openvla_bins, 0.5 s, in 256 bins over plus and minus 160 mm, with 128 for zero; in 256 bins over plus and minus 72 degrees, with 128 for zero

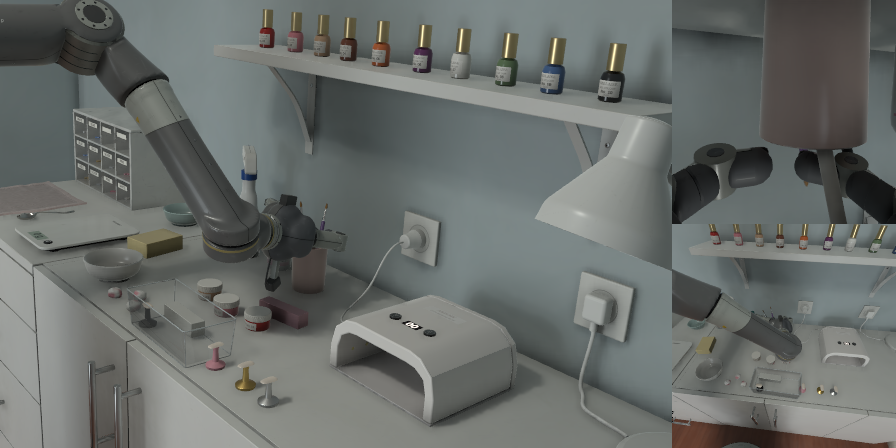R -26 18 1431, 49 3 87, -84 -23 49, 14, tips 0 -20 157, 30 123 159, 0 18 160, -30 123 159. Camera 543, 6 -96 -29

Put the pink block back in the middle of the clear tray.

132 81 116 129 130 129 93 128 112 135 128 128 128 128 147 138 128 128 128
